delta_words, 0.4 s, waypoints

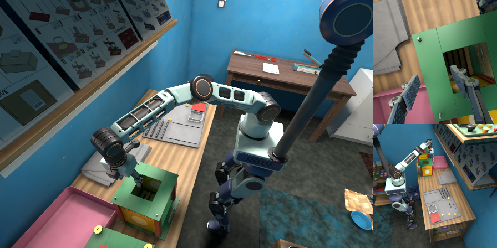R -179 694 404, 5 98 18, 95 1 -32, 69. Base. Camera 928, 5 68 73, 100 -7 0

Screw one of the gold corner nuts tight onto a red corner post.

R right 27 up 11 away 146 tipnear 2 cw 1 tipleft 1
